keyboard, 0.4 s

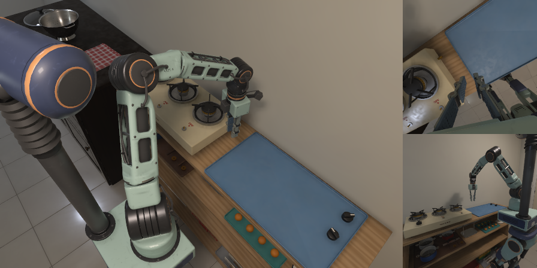R 126 793 706, 2 100 2, 43 1 -91, 24. Base. Camera 980, 1 76 65, 100 -1 0

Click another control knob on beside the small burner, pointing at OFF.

> d79 f1 s55 e4 l1
